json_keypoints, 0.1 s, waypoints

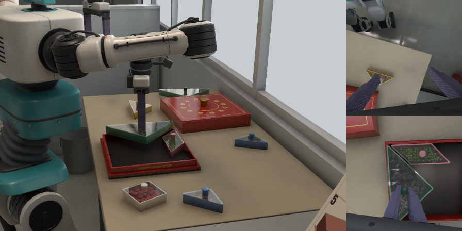R 324 -136 81, 0 0 -100, -57 -82 0, 17. L 412 296 256, 0 0 -100, 0 100 0, 128. Base. Camera -420 -1229 593, 59 73 -35, 78 -62 2
{"right": {"points": [323.9, -136.0, 201.4, 335.0, -120.5, 81.4, 313.8, -151.1, 81.3]}, "left": {"points": [411.9, 296.4, 375.6, 411.9, 370.4, 255.6, 412.0, 222.4, 255.6]}, "base": [0.0, 0.0, 0.000]}

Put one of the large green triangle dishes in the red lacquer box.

{"right": {"points": [323.4, -135.5, 199.7, 329.5, -127.0, 79.8, 318.3, -143.6, 79.7]}, "left": {"points": [411.8, 296.4, 375.6, 411.8, 370.4, 255.6, 411.9, 222.4, 255.6]}, "base": [0.0, 0.0, 0.001]}
